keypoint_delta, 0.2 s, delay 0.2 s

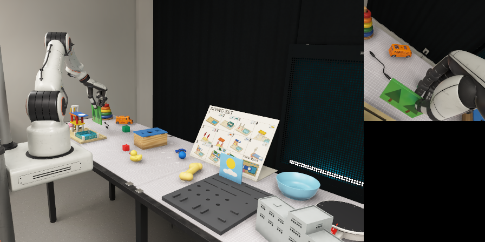R -529 393 1859, 3 100 6, 71 -6 70, 1, tips 21 54 177, 34 77 178, 9 76 178, -14 61 79, -31 60 72. Base. Camera 587, 1 25 97, 100 -3 0

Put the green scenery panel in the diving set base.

R446540527500499505494500498t499514496i498494498m499492496r500500500l501500500 B500500500
